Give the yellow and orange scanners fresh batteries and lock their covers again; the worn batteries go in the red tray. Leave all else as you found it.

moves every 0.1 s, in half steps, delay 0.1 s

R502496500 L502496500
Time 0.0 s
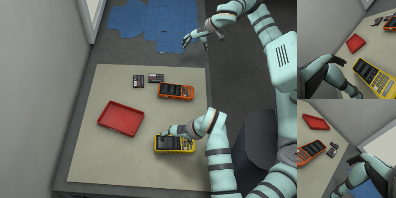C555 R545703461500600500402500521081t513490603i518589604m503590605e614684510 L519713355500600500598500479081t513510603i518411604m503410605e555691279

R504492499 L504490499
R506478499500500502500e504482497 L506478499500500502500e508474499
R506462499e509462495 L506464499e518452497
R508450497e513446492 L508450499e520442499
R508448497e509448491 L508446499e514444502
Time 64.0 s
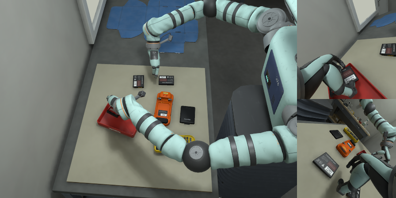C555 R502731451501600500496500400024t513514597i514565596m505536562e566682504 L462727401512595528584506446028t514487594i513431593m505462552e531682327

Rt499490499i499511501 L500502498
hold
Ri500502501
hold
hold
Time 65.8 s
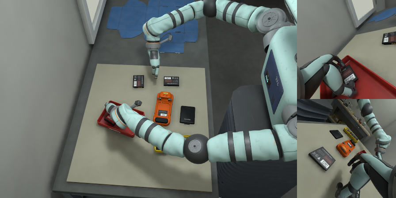C555 R502731451501600500496500400036t513506595i513573595m505536562e566682504 L459739401511595528582507443028t513486593i514430593m505462552e533688334

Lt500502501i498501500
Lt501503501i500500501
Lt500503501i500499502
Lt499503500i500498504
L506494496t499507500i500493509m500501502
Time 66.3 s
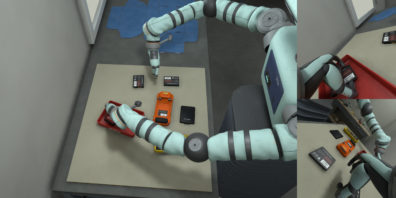C555 R502731451501600500496500400036t513506595i513573595m505536562e566682504 L459740401512595528582507443031t513489593i513428594m505462552e533688336

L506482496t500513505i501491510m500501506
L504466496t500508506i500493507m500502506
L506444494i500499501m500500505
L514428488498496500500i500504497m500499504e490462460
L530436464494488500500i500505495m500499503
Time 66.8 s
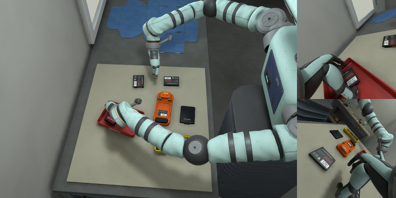C555 R502731451501600500496500400036t513506595i513573595m505536562e566682504 L459734401511595528582507444046t513499599i513418606m505464559e532686332

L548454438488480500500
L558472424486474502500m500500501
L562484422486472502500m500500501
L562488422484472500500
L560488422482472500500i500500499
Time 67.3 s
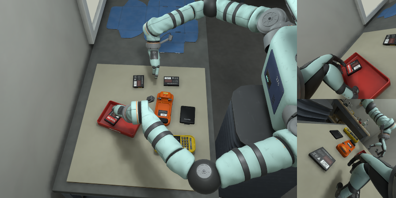C555 R502731451501600500496500400036t513506595i513573595m505536562e566682504 L471723385505598520592504460043t513499599i513423601m505463562e534675306

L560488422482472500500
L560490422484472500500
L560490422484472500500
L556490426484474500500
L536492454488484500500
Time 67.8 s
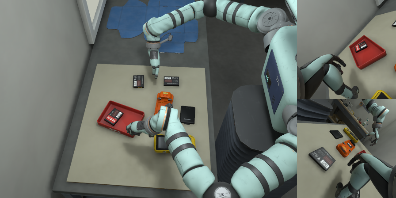C555 R502731451501600500496500400036t513506595i513573595m505536562e566682504 L487721363500600505599501486043t513499599i513423600m505463562e541668289

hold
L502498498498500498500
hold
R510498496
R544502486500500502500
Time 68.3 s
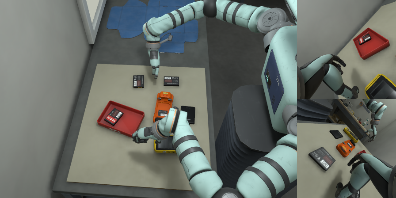C555 R502731451501600500496500400036t513506595i513573595m505536562e566682504 L491721357500600500600500493043t513499599i513423600m505463562e543666286

R578508478500502502500e542494534
R580510478
R564510482500502500500
R538514490
R516520494
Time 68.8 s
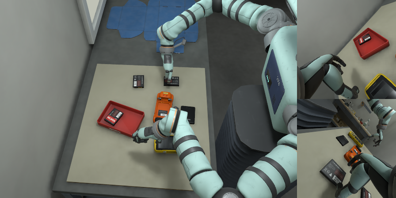C555 R516734447499600500495500400036t513506595i513573595m505536562e575681511 L492720357500600500600500493043t513499599i513423600m505463562e543665286

R504524498
R502526500
R502518498
R502508498
R502504500
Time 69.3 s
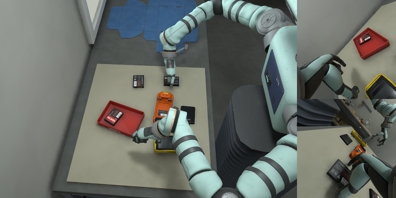C555 R519741446500600500494500400037t513506595i513573595m505536562e576685511 L491721357500600500600500493043t513499599i513423600m505463562e543666286

R502504500
hold
hold
Rt500502498i500497497
Rt501508496i501492496
Rt501511496i501488497
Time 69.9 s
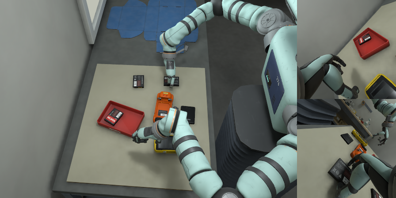C555 R519742446500600500494500400036t513506594i513572594m505536562e577685510 L491720357500600500600500493043t513499599i513423600m505463562e543666286

Rt500503500i500497500
Rt499502500i500497500m500500499
hold
Rt500505498i501496498m500500498
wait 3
Ri500494499m500500499
hold
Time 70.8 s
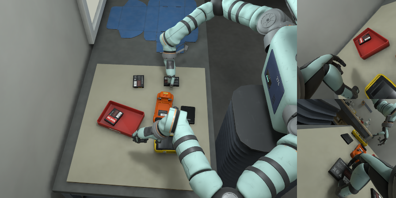C555 R519742446500600500494500400029t513511591i513569592m505536560e577685510 L491720357500600500600500493043t513499599i513423600m505463562e543666286

Rt500506499i501492499m500500498
hold
R502496498t500507499i501491498
R502494498
R502490500t500509498i501490497m500500499
R502484500t500511498i501489497
R502474500
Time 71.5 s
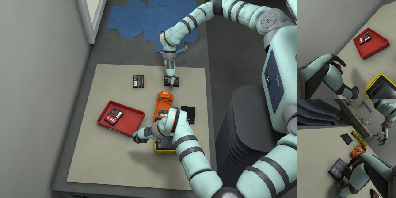C555 R519741446500600500494500400029t513511592i513568592m505536558e577685511 L491720357500600500600500493043t513499599i513423600m505463562e543666286

R502464498t500512497i502487496m500501499
R500450492500508502500
R498442484500518500500
R498454476500526500500t500514496i502485495m500500499
R496474470498532500500
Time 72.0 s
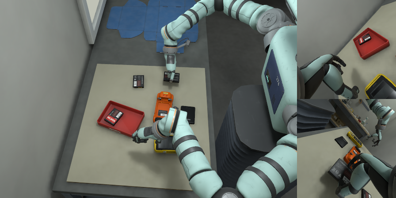C555 R519731444499600500487500401030t514511592i513569592m505537556e576679512 L491720357500600500600500493043t513499599i513423600m505463562e543665286

R494486466498536500500
R496494466500538500500t500515496i503483495m500500499
R496496468500538500500t500516495
R496496468498536502500t499517495i502482494m500500498
R496496466498536502500
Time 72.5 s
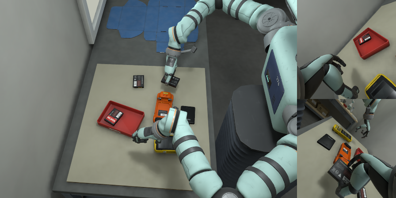C555 R517728436500600500455500411029t514511592i514569592m505537555e574677511 L491720357500600500600500493043t513499599i513423600m505463562e543666286

R494496466500536500500t500518494i502481493
R494496468500538500500
R496496466498538500500
R496496466498538500500
R496498468500538500500
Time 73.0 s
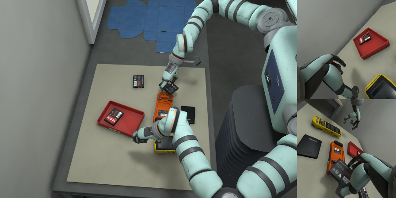C555 R515727426499600500427499432029t514511592i513569592m505537553e569679507 L491720357500600500600500493043t513499599i513423600m505463562e543666286

R496498468500536500500
R496496468500536500500
R494496468500538502500
R496498466500538502500
R496496466498536500500
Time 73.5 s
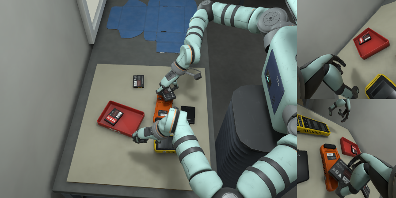C555 R513728418499600500407499462029t514512593i513569592m505537553e560684497 L491720357500600500600500493043t513499599i513423600m505463562e543665286

R496496468498536500500
R496496468500538500500
R496498468500538500500
R494500468500536500500
R496502470500534500500
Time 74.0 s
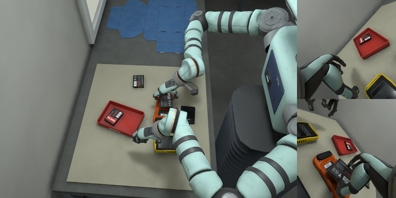C555 R511728408499600500400499497029t514512593i513569592m505537553e551687483 L491720357500600500600500493043t513499599i513423600m505463562e543665286

R498512478500526502500
R500518486500516502500
R502512494500508500500
R502502500t499518493i504480493m500501499
hold
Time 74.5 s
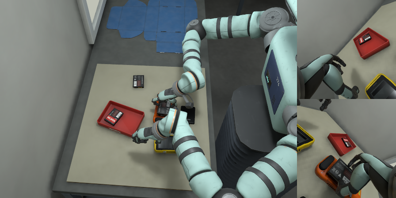C555 R510731403499600500402499518029t514512593i513569592m505537553e547689473 L491721357500600500600500493043t513499599i513423600m505463562e543665286

hold
hold
hold
R502496502
hold
hold
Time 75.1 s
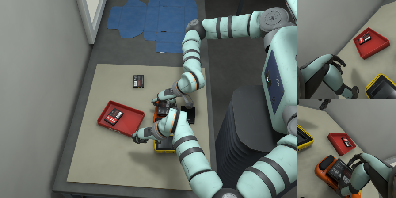C555 R510731403499600500402499518029t513512592i515569592m505538552e547689473 L491720357500600500600500493043t513499599i513423600m505463562e543665286

R502500504490500498500
R500506508480502496500
R500510508476502494500
R500510506478500496500
R502510504486500498500
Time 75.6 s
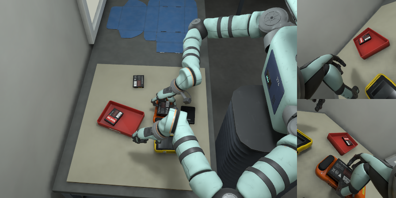C555 R510734404502599486402505518029t513512592i515569592m505538552e550692478 L491720357500600500600500493043t513499599i513423600m505463562e543665286

R502510502
R502508500
R502504500
R500502504
R498500506
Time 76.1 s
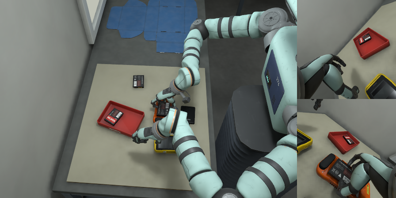C555 R509736404503598482402506518029t513512592i515569592m505538552e552694480 L491721357500600500600500493043t513499599i513423600m505463562e543665286

R498498506
R498498506500500502500
R500498504500500506500
R504498502502500508500
R506500500506500508500t501518494i501480493
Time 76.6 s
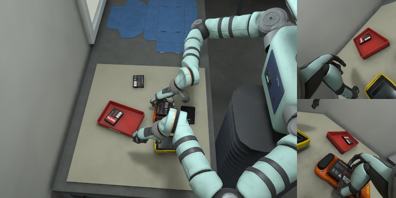C555 R509737405500598482402503518029t513512592i515569592m505538552e553695481 L491720357500600500600500493043t513499599i513423600m505463562e543666286

R506500498510500506500t501514495i501484495
R504498498t500505499i500494499
Rt500499500i501500501
Rt499498500i501501502
Rt500497500i501502503
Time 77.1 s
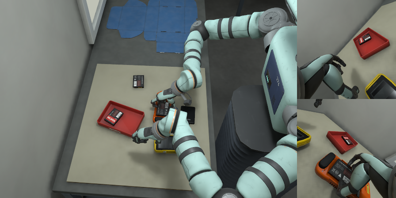C555 R509737405497599487402499518030t513512592i515570593m505538552e552695479 L491720357500600500600500493043t513499599i513423600m505463562e543665286

Rt500497501i500503503
R502496500504500500500i500502503
R500492494514498498500
R498488490522496496500i500501501
R500486494516498496500
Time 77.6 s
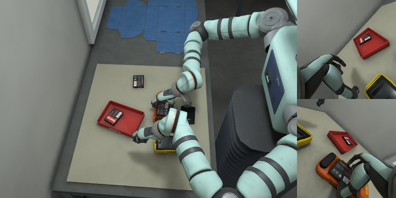C555 R509737404498600494401499517035t513508593i515573597m505538552e551695477 L491720357500600500600500493043t513499599i513423600m505463562e543666286

R502486498t500498501i499499498m500499504
R502492502502500500500i498499497m500500505
Rm500500505
Rt500499500m500500505
R502496500t500501498i499498497m500499505
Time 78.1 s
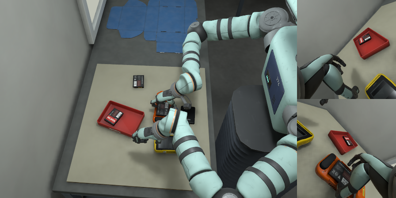C555 R509735404499600500401500516036t513507594i513572594m505538558e549693474 L491720357500600500600500493043t513499599i513423600m505463562e543665286

Rt500504496i500495497m500499504
Rt500504497i500495498
Rt500505498i500496499
Rt500504500i500496500
Rt500503500
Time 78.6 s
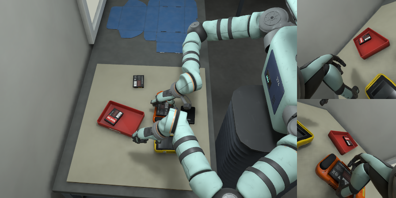C555 R509735404499600500401500516027t513512591i513566591m505537562e549692474 L491720357500600500600500493043t513499599i513423600m505463562e543665286

Rt501507499i501492498m500500498
Rt500502500i500499500m500500499
R502498500t501506499i501494498m500500499
R502504500t500498500i499503501m500500501
R502510502
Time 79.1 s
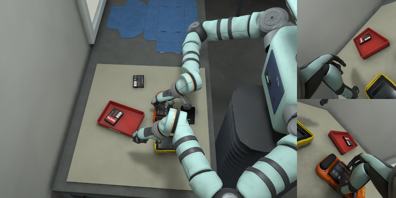C555 R509735404499600500401499516018t513518590i514560590m505537561e549693474 L491720357500600500600500493043t513499599i513423600m505463562e543665286

R504510502
R504508500
R502508500
R502508500
R502510500
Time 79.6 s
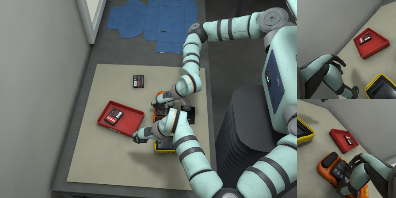C555 R509738404499600500401499517023t513515590i514563591m505537562e549694474 L491720357500600500600500493043t513499599i513423600m505463562e543665286

R502512500
Rt501500501
hold
R502504500
R502496500t500496502i499504502e496492502
R502486500
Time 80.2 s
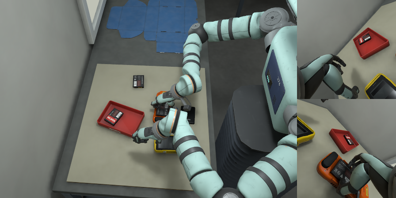C555 R509738404499600499401499517022t513515590i514563591m505537562e549694473 L491721357500600500600500493043t513499599i513423600m505463562e543666286

R504476500t500496501i499505501
R504462502t500494502i500508503
R504456502t500494503i500506503
R504470500i500503502
hold
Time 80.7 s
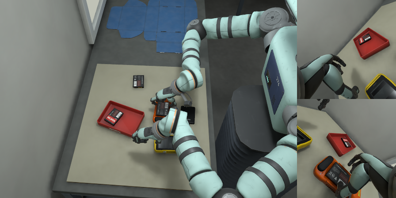C555 R509731404499600500401499516034t513508593i513573595m505537562e547690474 L491720357500600500600500493043t513499599i513423600m505463562e543666286

hold
hold
R504472510498490504500
R506450520496480506500
R506460526496472506500
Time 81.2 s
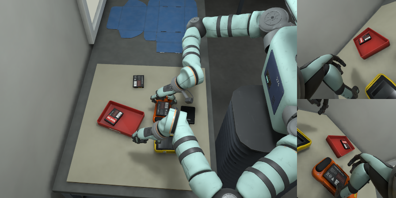C555 R509726405498600499401498511037t513506594i513573595m505537562e548688476 L491721357500600500600500493043t513499599i513423600m505463562e543666286

R506480530494468506500 L508498508
R506490530494466508500 L534502532500502500500
R506494530494466508500 L564508560500504500500
R506494532494466508500 L578510572500504500500
R506494532494464508500 L580510572500504500500
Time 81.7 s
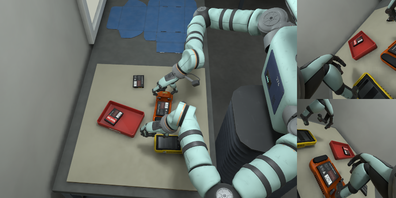C555 R510722413492599492402491481037t513506594i513573595m505537562e556687491 L500722366499600500600501491043t513499599i513423600m505463562e541667290

R506496530494464508500 L580512572500506500500
R506496528494466508500 L578512572500506500500e468508570
R506496530494466508500 L578510570500504500500e470508578
R506496530494466508500 L578510570500504500500
R506494528494466508500 L578512570500506500500
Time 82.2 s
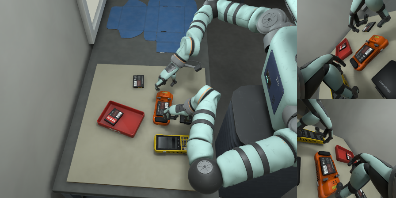C555 R511721421489598483415482450037t513506594i513573595m505537562e568684505 L522726386499600500599501487043t513499599i513423600m505463562e533670307

R506494528494464508500 L574516566500506500500
R506494528494464508500 L554524546
R506496528494464508500 L530530524
R504496526494466508500 L514520508
R502494526496466510500
